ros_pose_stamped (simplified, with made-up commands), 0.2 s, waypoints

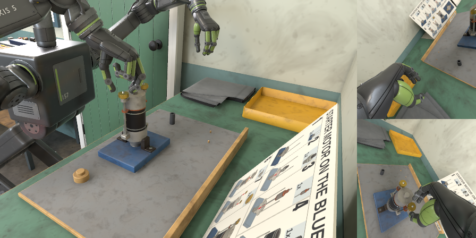R 411 -216 219, 0 0 -100, 91 40 0, 30, tips 14 24 124, 24 69 125, 6 70 125, -10 40 63, -22 39 57. L 529 210 239, 0 0 -100, -76 65 0, 33, tips 15 -23 125, 24 -70 125, 6 -71 125, -10 -40 66, -22 -39 59. Base. Camera 678 -728 427, -21 87 -46, 96 26 5
right_pose: {position: {x: 0.4107, y: -0.2156, z: 0.2186}, orientation: {x: -0.545, y: -0.838, z: 0.001, w: 0.000}}
right_gripper: {position: 0.0299}
right_thumb: {thumb_x: 0.0144, thumb_y: 0.0244, thumb_z: 0.1240}
right_index: {index_x: 0.0240, index_y: 0.0690, index_z: 0.1253}
right_middle: {middle_x: 0.0062, middle_y: 0.0697, middle_z: 0.1255}
right_ring: {ring_x: -0.0097, ring_y: 0.0405, ring_z: 0.0626}
right_little: {little_x: -0.0215, little_y: 0.0391, little_z: 0.0571}
left_pose: {position: {x: 0.5291, y: 0.2099, z: 0.2393}, orientation: {x: -0.418, y: 0.908, z: 0.002, w: 0.000}}
left_gripper: {position: 0.0325}
left_thumb: {thumb_x: 0.0151, thumb_y: -0.0230, thumb_z: 0.1245}
left_index: {index_x: 0.0238, index_y: -0.0701, index_z: 0.1253}
left_middle: {middle_x: 0.0064, middle_y: -0.0709, middle_z: 0.1254}
left_ring: {ring_x: -0.0098, ring_y: -0.0402, ring_z: 0.0658}
left_little: {little_x: -0.0216, little_y: -0.0393, little_z: 0.0593}
base: {forward: 0.0000, left: 0.0000, turn_left: 0.000}

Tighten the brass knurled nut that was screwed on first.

right_pose: {position: {x: 0.4133, y: -0.2045, z: 0.2257}, orientation: {x: -0.497, y: -0.868, z: 0.001, w: 0.001}}
right_gripper: {position: 0.0298}
right_thumb: {thumb_x: 0.0146, thumb_y: 0.0245, thumb_z: 0.1240}
right_index: {index_x: 0.0242, index_y: 0.0698, index_z: 0.1252}
right_middle: {middle_x: 0.0062, middle_y: 0.0696, middle_z: 0.1255}
right_ring: {ring_x: -0.0097, ring_y: 0.0405, ring_z: 0.0639}
right_little: {little_x: -0.0215, little_y: 0.0391, little_z: 0.0591}
left_pose: {position: {x: 0.5288, y: 0.2105, z: 0.2393}, orientation: {x: -0.424, y: 0.906, z: 0.000, w: 0.002}}
left_gripper: {position: 0.0323}
left_thumb: {thumb_x: 0.0152, thumb_y: -0.0231, thumb_z: 0.1245}
left_index: {index_x: 0.0236, index_y: -0.0704, index_z: 0.1253}
left_middle: {middle_x: 0.0064, middle_y: -0.0714, middle_z: 0.1254}
left_ring: {ring_x: -0.0098, ring_y: -0.0418, ring_z: 0.0645}
left_little: {little_x: -0.0212, little_y: -0.0394, little_z: 0.0585}
base: {forward: -0.0001, left: -0.0003, turn_left: 0.000}
